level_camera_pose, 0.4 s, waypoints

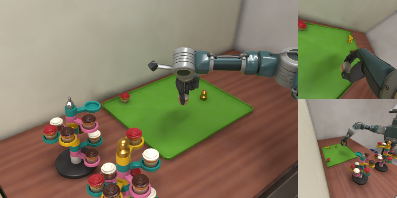R 150 657 999, 10 99 -2, 20 0 98, 32, tips 15 23 124, 23 69 125, 6 69 125, -10 42 58, -22 41 52. Base. Camera 778, 2 56 83, 100 -4 0
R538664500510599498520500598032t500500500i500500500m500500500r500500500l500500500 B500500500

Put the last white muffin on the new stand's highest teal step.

R509647481510599501497500600017t500506499i500498500m500497499r500500501
